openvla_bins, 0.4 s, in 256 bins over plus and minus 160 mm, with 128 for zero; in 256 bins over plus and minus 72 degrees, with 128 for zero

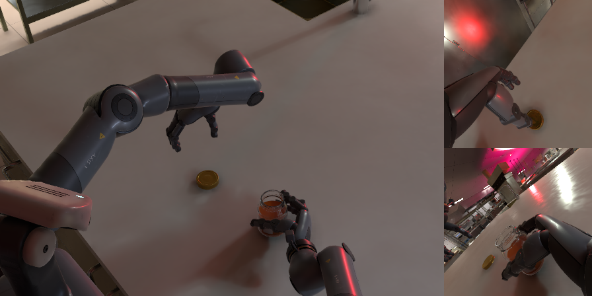R 118 146 1446, -69 -27 67, 70 -50 51, 92, tips 17 -8 123, 28 99 126, 6 102 125, -18 102 121. L -67 -30 1530, 6 73 68, 98 -17 10, 79, tips 17 1 124, 28 -94 125, 6 -94 124, -17 -94 121. Camera 1153, -5 -73 -68

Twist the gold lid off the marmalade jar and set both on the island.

139 132 117 128 128 128 247 128 128 128 128 128 128 128 128 128 128 128 128 128 128 128 128 128 128 208 128 128 128 128 128 128 128 128 128 128 128 128
